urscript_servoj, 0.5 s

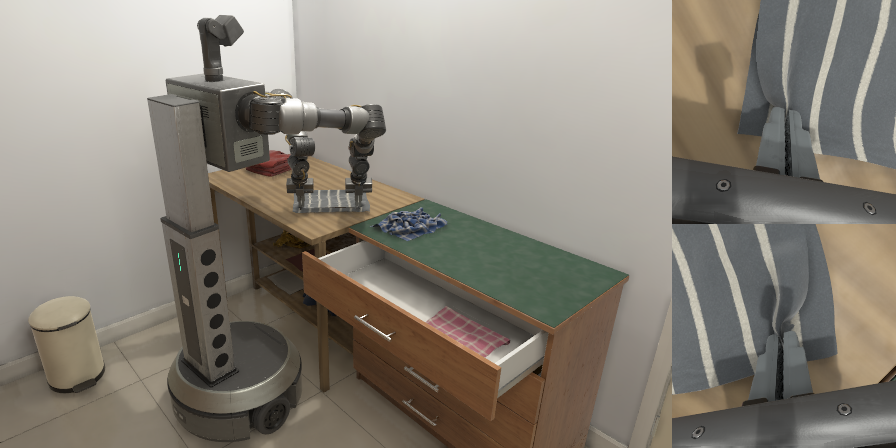R joints 83 22 -125 82 -34 -7 -76, 590 -166 814, 22 22 -95, 72 -70 0, 3. L joints 81 -18 -127 89 -72 -15 66, 415 5 816, 21 22 -95, 71 -70 0, 2. Torso joints 808. Base. Camera -935 -1616 1670, 63 66 -41, 72 -70 -2
servoj([1.4445, 0.3923, -2.1774, 1.4345, -0.6010, -0.1142, -1.3254]) # right
rq_move(249) # right
servoj([1.4212, -0.3077, -2.2150, 1.5518, -1.2586, -0.2655, 1.1484]) # left
rq_move(250) # left
set_torso([0.808])
set_base([0.000, 0.000, 0.0000])

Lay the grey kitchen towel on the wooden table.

servoj([1.4250, 0.3889, -2.1686, 1.4296, -0.6001, -0.1287, -1.3325]) # right
rq_move(245) # right
servoj([1.4022, -0.3215, -2.2264, 1.5117, -1.2521, -0.2700, 1.1403]) # left
set_base([0.000, 0.000, 0.0002])
